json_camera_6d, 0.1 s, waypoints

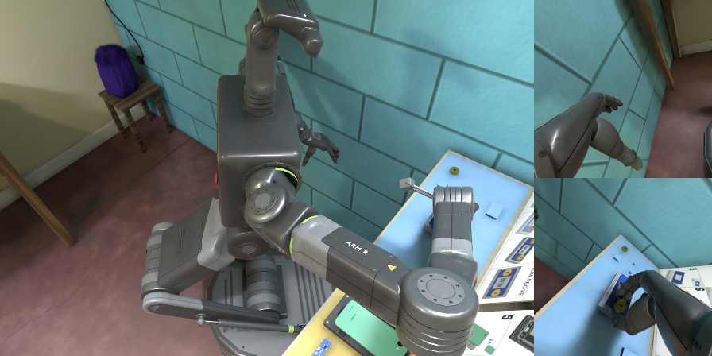R 434 108 978, 8 66 75, 62 -62 48, 37, tips 14 21 125, 24 73 125, 6 72 125, -10 40 66, -21 39 59. L 196 -61 1465, 9 66 75, -99 12 1, 96, tips 15 12 123, 21 -106 124, 4 -106 125, -13 -107 122, -28 -104 102. Base. Camera 1688, -9 -65 -75
{"right": {"position": [0.434, 0.108, 0.978], "rotation": [-0.780, -0.424, 0.460, 0.621, -0.619, 0.481], "gripper": 0.037, "thumb": [0.014, 0.021, 0.125], "index": [0.024, 0.073, 0.125], "middle": [0.006, 0.072, 0.125], "ring": [-0.010, 0.040, 0.066], "little": [-0.021, 0.039, 0.059]}, "left": {"position": [0.196, -0.061, 1.465], "rotation": [0.085, 0.745, -0.662, -0.993, 0.121, 0.009], "gripper": 0.096, "thumb": [0.015, 0.012, 0.123], "index": [0.021, -0.106, 0.124], "middle": [0.004, -0.106, 0.125], "ring": [-0.013, -0.107, 0.122], "little": [-0.028, -0.104, 0.102]}, "base": [0.000, 0.000, 0.000]}

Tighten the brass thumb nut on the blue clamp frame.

{"right": {"position": [0.434, 0.108, 0.978], "rotation": [-0.961, -0.145, 0.237, 0.265, -0.738, 0.621], "gripper": 0.036, "thumb": [0.015, 0.021, 0.124], "index": [0.024, 0.072, 0.125], "middle": [0.005, 0.072, 0.125], "ring": [-0.010, 0.040, 0.066], "little": [-0.021, 0.039, 0.059]}, "left": {"position": [0.195, -0.060, 1.465], "rotation": [0.085, 0.746, -0.661, -0.993, 0.120, 0.008], "gripper": 0.096, "thumb": [0.015, 0.012, 0.123], "index": [0.021, -0.106, 0.124], "middle": [0.004, -0.106, 0.125], "ring": [-0.013, -0.107, 0.122], "little": [-0.028, -0.104, 0.102]}, "base": [0.001, 0.000, 0.000]}
